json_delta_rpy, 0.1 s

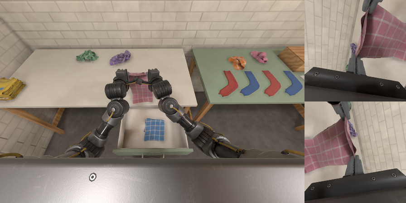R 623 25 1046, 87 32 -38, 40 0 92, 2. L 622 151 1046, 91 -5 -40, -40 0 -92, 2. Base. Head 0 57. Camera 120 0 1528, 54 0 -84, 0 -100 0

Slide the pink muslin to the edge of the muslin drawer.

{"right": {"position": {"x": 6.3, "y": 0.5, "z": -6.1}, "rotation": {"roll": 0.1, "pitch": 0.4, "yaw": -0.2}, "grip": 0.00}, "left": {"position": {"x": 5.2, "y": 0.4, "z": -5.0}, "rotation": {"roll": 0.0, "pitch": 0.4, "yaw": -0.2}, "grip": 0.01}}
